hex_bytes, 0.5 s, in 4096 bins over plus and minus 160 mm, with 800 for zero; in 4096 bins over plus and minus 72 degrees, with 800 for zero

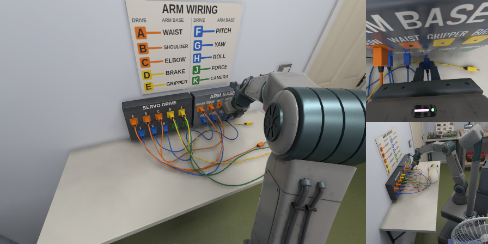R 211 397 591, -17 87 46, 94 0 34, 15. Base. Head 6 36. Camera 464, 0 58 81, 100 0 0

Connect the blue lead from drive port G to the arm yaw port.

8D8810877800800800FFF800800800800800
